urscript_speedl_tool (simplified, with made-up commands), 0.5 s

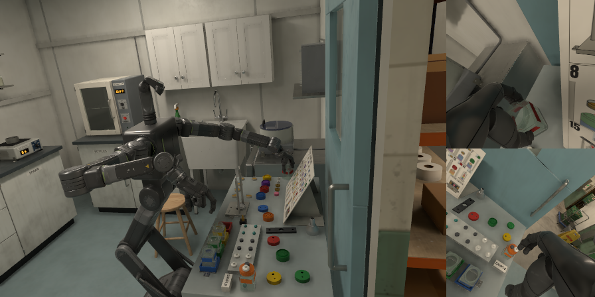R -143 565 1014, 0 100 1, 98 0 -21, 68, tips 15 5 124, 24 88 125, 6 88 125, -10 40 66, -22 39 59. L 322 784 1793, 0 100 0, -72 0 -70, 49, tips 15 -14 124, 24 -78 125, 6 -78 125, -10 -41 58, -21 -40 52. Base. Camera 867, -3 32 95, 99 10 0

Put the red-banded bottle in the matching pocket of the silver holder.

right: speedl(in_tool([0.001, -0.001, -0.001, 0.00, 0.00, 0.00]), a=5)
right: rq_move(74)
right: set_thumb([0.000, 0.000, 0.000])
right: set_index([0.000, 0.000, 0.000])
right: set_middle([0.000, 0.000, 0.000])
right: set_ring([0.000, 0.000, 0.000])
right: set_little([0.000, 0.000, 0.000])
left: speedl(in_tool([0.040, 0.109, -0.217, 0.01, 0.00, 0.18]), a=5)
left: rq_move(165)
left: set_thumb([-0.002, 0.003, 0.000])
left: set_index([-0.001, -0.003, 0.000])
left: set_middle([0.000, 0.000, 0.000])
left: set_ring([-0.002, -0.001, -0.001])
left: set_little([0.000, 0.000, 0.000])
set_base([0.000, 0.000, 0.000])
